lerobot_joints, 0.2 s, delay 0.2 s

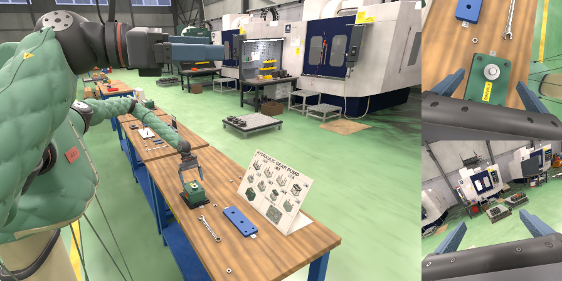R joints 49 79 0 133 57 -69 -129, 599 -456 873, 100 3 -7, 2 -99 -11, 110. L joints 63 76 -95 119 -95 40 -34, 585 343 123, 16 -48 -87, -95 -32 0, 108. Torso joints 899. Base. Camera 539 -869 881, 12 91 -38, 99 -16 -5
{"right_j1.pos": 49.2, "right_j2.pos": 78.9, "right_j3.pos": -0.4, "right_j4.pos": 133.5, "right_j5.pos": 57.1, "right_j6.pos": -69.2, "right_j7.pos": -128.5, "right_grip.pos": 100, "left_j1.pos": 62.5, "left_j2.pos": 75.7, "left_j3.pos": -94.6, "left_j4.pos": 119.0, "left_j5.pos": -94.5, "left_j6.pos": 39.9, "left_j7.pos": -34.3, "left_grip.pos": 98, "t1.pos": 899.1, "forward.pos": 0.0, "left.pos": 0.0, "turn_left.pos": 0.0}

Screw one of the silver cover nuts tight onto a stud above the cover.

{"right_j1.pos": 49.3, "right_j2.pos": 78.9, "right_j3.pos": -0.4, "right_j4.pos": 133.4, "right_j5.pos": 57.1, "right_j6.pos": -69.2, "right_j7.pos": -128.5, "right_grip.pos": 100, "left_j1.pos": 63.1, "left_j2.pos": 75.5, "left_j3.pos": -94.1, "left_j4.pos": 120.2, "left_j5.pos": -96.5, "left_j6.pos": 41.0, "left_j7.pos": -30.6, "left_grip.pos": 62, "t1.pos": 899.1, "forward.pos": 0.0, "left.pos": 0.0, "turn_left.pos": 0.0}
